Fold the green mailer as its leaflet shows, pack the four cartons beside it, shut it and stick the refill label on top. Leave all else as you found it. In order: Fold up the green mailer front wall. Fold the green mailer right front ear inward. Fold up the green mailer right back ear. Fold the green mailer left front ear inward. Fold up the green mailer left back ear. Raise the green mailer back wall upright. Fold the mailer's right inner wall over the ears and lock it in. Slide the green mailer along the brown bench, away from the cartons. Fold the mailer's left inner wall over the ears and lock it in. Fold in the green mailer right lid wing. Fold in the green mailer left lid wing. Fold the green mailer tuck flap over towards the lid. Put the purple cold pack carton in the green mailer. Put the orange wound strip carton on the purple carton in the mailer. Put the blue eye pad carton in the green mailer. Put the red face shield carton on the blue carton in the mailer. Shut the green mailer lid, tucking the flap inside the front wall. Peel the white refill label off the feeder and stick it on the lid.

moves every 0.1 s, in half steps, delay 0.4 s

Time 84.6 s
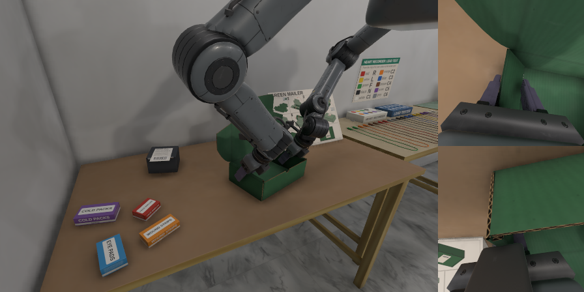C524 R567609451468584543422502438013e626507483 L520605417464582545579501562044e496505339

L499506498494500508490
L496506495494500506490
L494508496497498503490
L494506496500498500500
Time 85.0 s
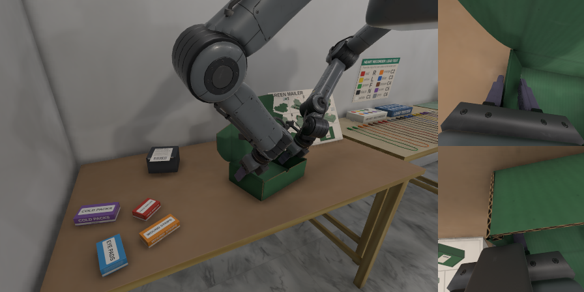C524 R567609451468584543422502438013e626507483 L519606416462582542578504562031e496505340

L496504495500500500490
L497504497499498503490
L497504497499498503490
L499504498499498503490
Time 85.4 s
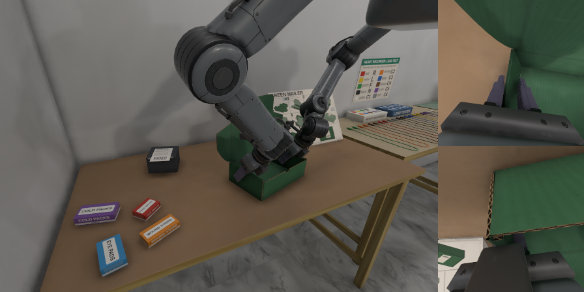C524 R567609451468584543421502438013e626507482 L518606415459582540578509562029e496506341

L499504498497498505490
L499504498497498505490
L500504500497498505490
L500504500497498505491
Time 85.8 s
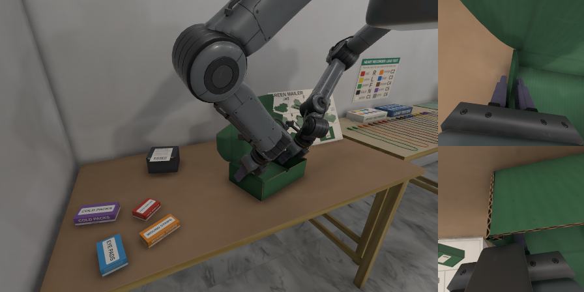C524 R567609451468584543421502438013e626507482 L518606415461582541579507561021e496505339

L502504499497498505491
L502504499497498505492
hold
L503504501
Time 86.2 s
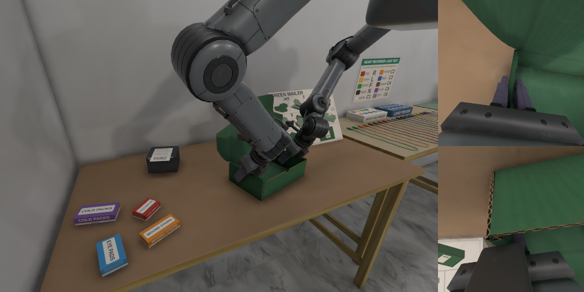C524 R567609451468584543422502438013e626507483 L517606415461582541579507561017e495505339

hold
hold
hold
hold
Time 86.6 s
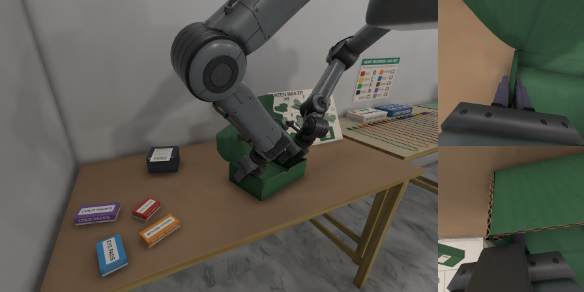C524 R567609451468584543422502438013e626507483 L517606415461582541579507561016e495505339

hold
hold
hold
hold
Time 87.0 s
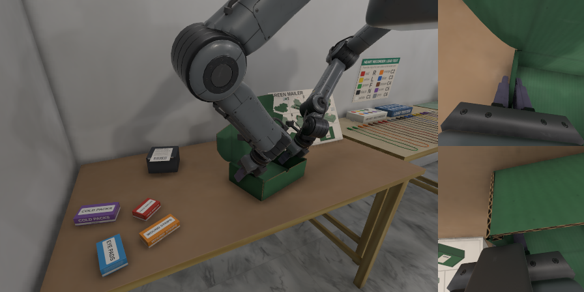C524 R567609451468584543422502438013e626507483 L517606415460582541579507561015e495505339

hold
hold
L505504503
hold
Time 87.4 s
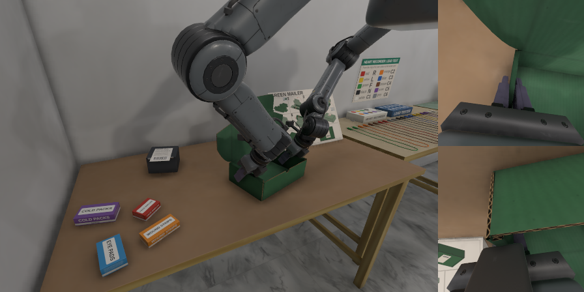C524 R567609451468584543421502438013e626507483 L517606414460582541579508561015e495505339

hold
L505504503496498506500
L508504504492498509500
L508506504491500511500
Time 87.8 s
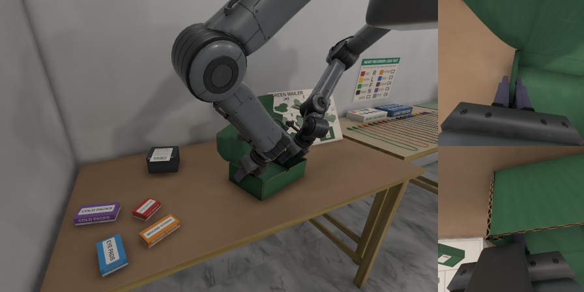C524 R567609451468584543421502438013e626507483 L517606414460582541578508561015e496505339

L508506506493500511500
L508508506494498508500
hold
L508508506497498503500
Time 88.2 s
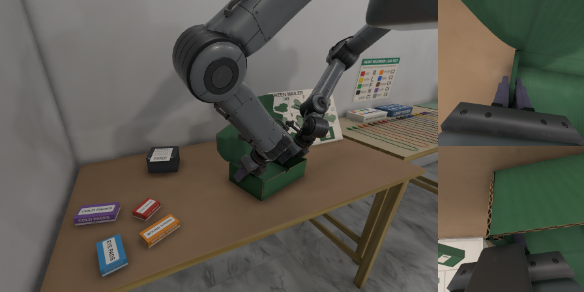C524 R567609451468584543421502438013e626507483 L517606414458582539578511561015e496505340

hold
hold
L508506504500498500507
L507506502501498497500
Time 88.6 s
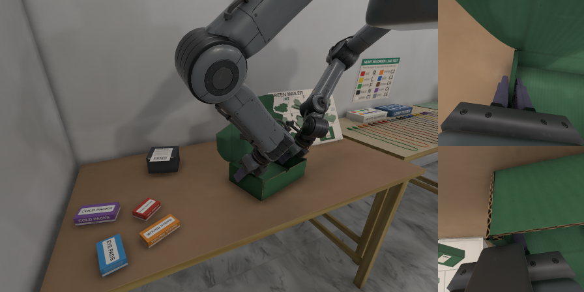C524 R567609451468584543421502438013e626507483 L517606414456581538578514561017e496506342

L505510503501498497500
L505512503503498497500
L505514503
L504516501502500499500
L506518500
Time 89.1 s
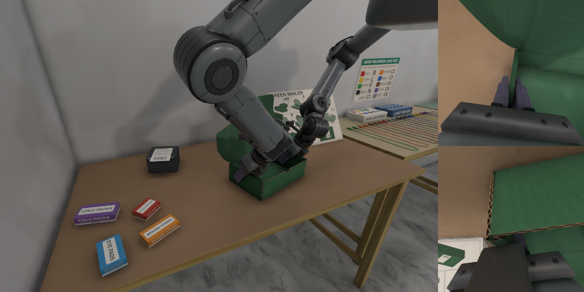C524 R567609451468584543421502438013e626507483 L517606414458582539578511561015e496506340

L506522498
L507526496
L507528496
L508532493
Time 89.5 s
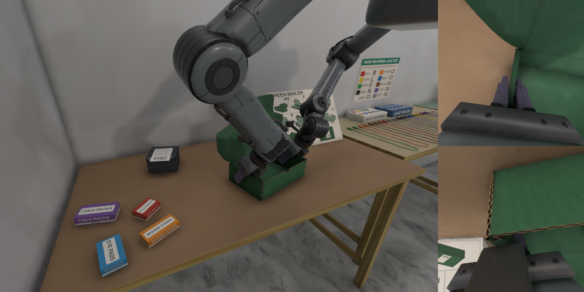C524 R567609451468584543421502438013e626507483 L517607415460582540578508562016e496505340

L508532493
L508534493506502506507
L508534493
hold
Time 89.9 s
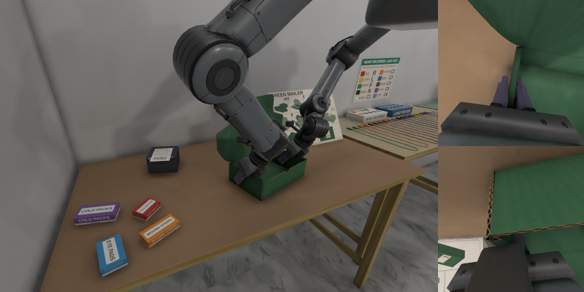C524 R567609451468584543421502438013e626507482 L517609414461584538578508562017e496506339

L510536491
hold
hold
hold
